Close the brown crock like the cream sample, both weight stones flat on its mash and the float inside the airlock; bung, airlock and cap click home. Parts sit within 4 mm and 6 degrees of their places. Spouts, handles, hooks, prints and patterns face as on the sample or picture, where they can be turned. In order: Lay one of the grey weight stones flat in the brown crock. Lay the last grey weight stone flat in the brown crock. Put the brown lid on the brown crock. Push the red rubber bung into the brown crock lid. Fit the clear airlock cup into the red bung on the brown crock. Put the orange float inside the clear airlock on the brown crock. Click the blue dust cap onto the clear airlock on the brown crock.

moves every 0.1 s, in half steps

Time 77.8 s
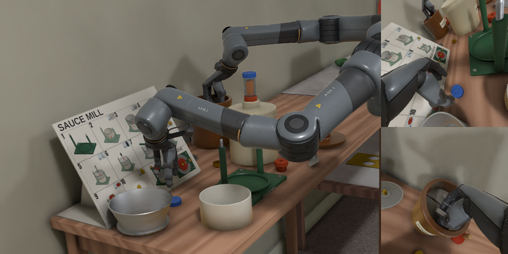C516 R508626736505600495429507570019t517528624i525563625m506563625r487541557e610571747 L470639619500600500495500400057t517490624i527417625m506416624r487460567e547600562

Ri500501500r500499507
Rr500499506
R499500498r500500505
Rr500500503
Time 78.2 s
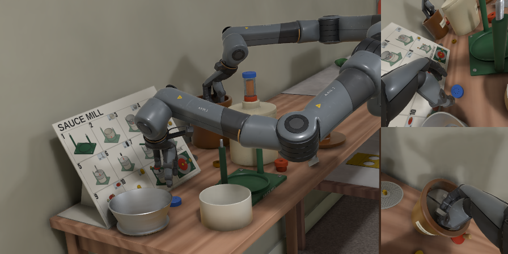C516 R507626736505600495429507570019t517529624i525564625m506564625r487540565e610571747 L470639619500600500495500400057t517490624i527417625m506416624r487460567e547600562

hold
hold
R500478500 L500488500
R500454500 L500478500
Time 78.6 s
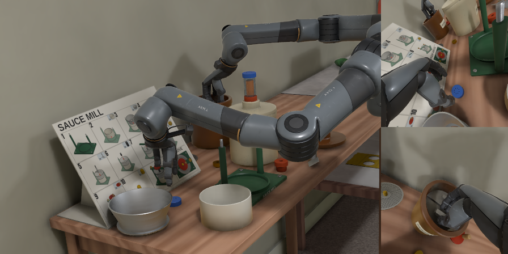C516 R507623736504600495429507570019t517529624i525564625m506564625r487540566e610570747 L470637619500600500495500400057t517490624i527417625m506416624r487460567e547600562

R502434499 L500492500
R508430498t500498500i500502500m500503500 L503514501
R533448492503506501500t500493500i501508500m500508500 L503518501
R563478485503512501500t500487500i501513500m500513500 L500508500
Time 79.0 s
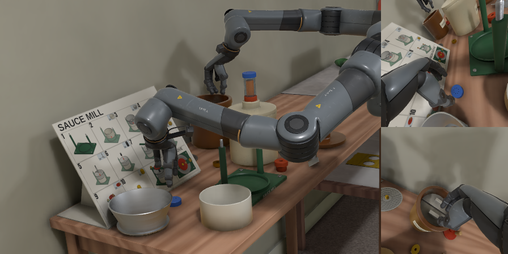C516 R512611735504600496431506572028t517525624i526569625m506569625r487540566e612564749 L470639619500600500495500400057t517490624i527417625m506416624r487460567e547600562

R595494480502518499500t500484500i502516500m500516500e558496542
R617502477502522499500t500482500i502517500m500517500e564502543
R623514475502524499500t500486500i501513500m500513500e562500537
R622528473502524499500 Le498498497
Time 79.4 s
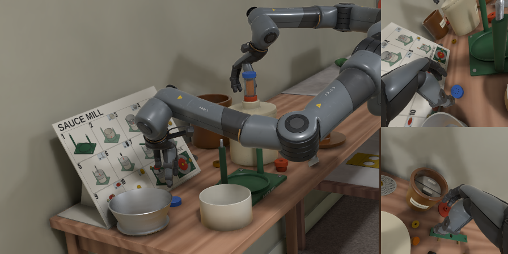C516 R536613730502600497444504582067t517505624i527588625m506588625r487540566e625563758 L470639619500600500495500400057t517490624i527417625m506416624r487460567e547600563

R619538473503522498500
R615540473503522498500
R616546472502522499500 L502500499
R616546472502522499500
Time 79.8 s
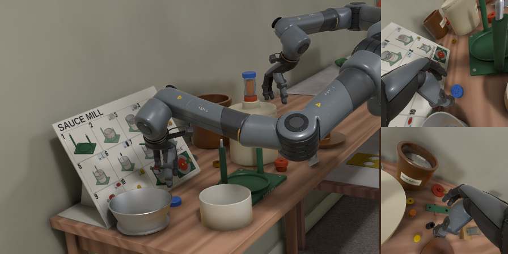C516 R561621725501600498457502590070t517503624i527590625m506590625r487540566e636564763 L470639619500600500495500400057t517490624i527417625m506416624r487460567e547600562

R617544474502524499500 L500500500
R617544474502524499500
R609542476502522499500e526486505
R599538478502520499500e514468503
